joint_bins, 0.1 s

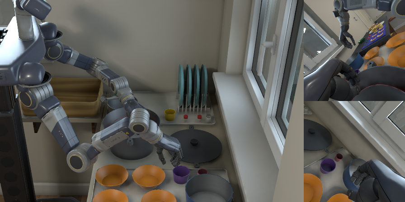R joints 38 50 -15 81 32 -95 -22, 572 -381 192, 0 0 -100, 99 17 0, 18, tips 15 30 124, 21 63 126, 4 63 125, -12 64 122, -28 66 109. L joints 29 54 -87 97 52 -32 -1, 472 -109 143, 24 -39 -89, -35 82 -46, 5, tips 15 -37 124, 24 -57 125, 6 -57 125, -10 -41 64, -21 -39 59. Torso joints 587. Base. Camera 402 -1628 1206, 7 85 -51, 100 -8 1

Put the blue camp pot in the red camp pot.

128 128 128 128 128 128 128 48 128 128 128 128 128 128 128 128 128 128 128 128 128 128 128 128 137 132 132 135 113 134 14 128 128 128 128 128 128 128 128 128 128 128 128 128 128 128 128 128 128 128
